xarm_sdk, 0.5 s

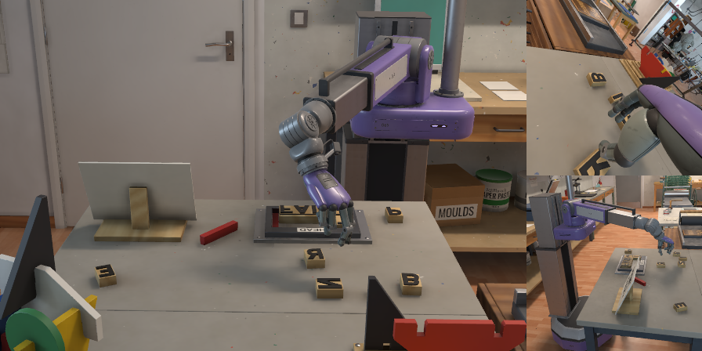R 731 -196 80, 0 3 -100, 81 58 1, 40, tips 14 20 122, 24 75 123, 6 75 123, -9 31 78, -18 32 70. Base. Camera 2012 -267 673, -94 -6 -34, -6 100 0
arm.set_servo_cartesian([731.0, -196.0, 80.2, 179.2, -1.3, 125.8])
arm.set_gripper_position(363)
arm.move_thumb(14.5, 20.1, 122.1)
arm.move_index(23.7, 75.0, 123.2)
arm.move_middle(6.4, 74.9, 122.9)
arm.move_ring(-8.6, 31.2, 78.1)
arm.move_little(-17.7, 32.4, 69.6)
base.move(0.0, 0.0, 0.0)

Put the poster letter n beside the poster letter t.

arm.set_servo_cartesian([832.6, -209.4, 70.6, 178.6, 0.1, 94.7])
arm.set_gripper_position(362)
arm.move_thumb(14.6, 20.2, 122.1)
arm.move_ring(-8.6, 30.9, 76.9)
arm.move_little(-17.5, 32.8, 70.5)
base.move(-0.1, 0.0, 0.0)
